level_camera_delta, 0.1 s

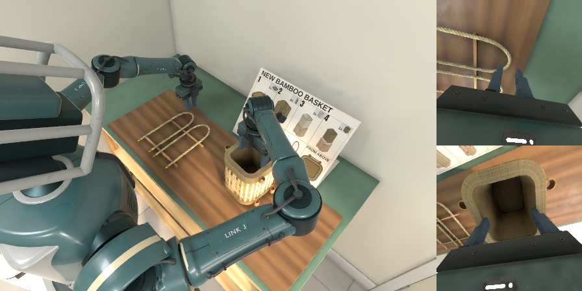R 111 704 527, 1 100 1, 64 0 -77, 88. L -122 823 888, 1 100 0, 71 0 70, 27. Base. Camera 901, 0 78 63, 100 0 0

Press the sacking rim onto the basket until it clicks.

R500496500500500500505 L500500500 B500500500
